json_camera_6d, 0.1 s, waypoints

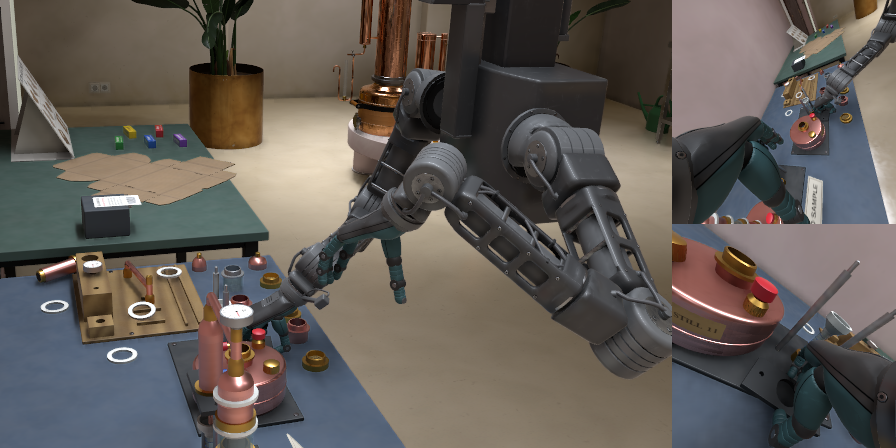R -153 265 1719, -10 92 38, -98 -3 -19, 30, tips 15 16 110, 16 77 109, 6 43 70, -10 40 62. L 45 90 1259, -5 93 35, 81 24 -53, 96, tips 15 12 123, 21 -106 124, 4 -106 125, -13 -107 122. Base. Camera 851, 5 -94 -35
{"right": {"position": [-0.153, 0.265, 1.719], "rotation": [0.159, 0.392, -0.906, -0.982, -0.029, -0.185], "gripper": 0.030, "thumb": [0.015, 0.016, 0.110], "index": [0.016, 0.077, 0.109], "middle": [0.006, 0.043, 0.070], "ring": [-0.010, 0.040, 0.062]}, "left": {"position": [0.045, 0.090, 1.259], "rotation": [0.578, -0.259, 0.774, 0.814, 0.243, -0.527], "gripper": 0.096, "thumb": [0.015, 0.012, 0.123], "index": [0.021, -0.106, 0.124], "middle": [0.004, -0.106, 0.125], "ring": [-0.013, -0.107, 0.122]}, "base": [0.000, 0.000, 0.000]}

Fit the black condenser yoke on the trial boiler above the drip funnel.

{"right": {"position": [-0.152, 0.259, 1.717], "rotation": [0.160, 0.392, -0.906, -0.982, -0.028, -0.185], "gripper": 0.015, "thumb": [0.016, 0.027, 0.107], "index": [0.018, 0.066, 0.105], "middle": [0.006, 0.043, 0.068], "ring": [-0.010, 0.040, 0.060]}, "left": {"position": [0.045, 0.089, 1.258], "rotation": [0.575, -0.262, 0.775, 0.817, 0.239, -0.525], "gripper": 0.096, "thumb": [0.015, 0.012, 0.123], "index": [0.021, -0.106, 0.124], "middle": [0.004, -0.106, 0.125], "ring": [-0.013, -0.107, 0.122]}, "base": [0.000, 0.000, 0.000]}
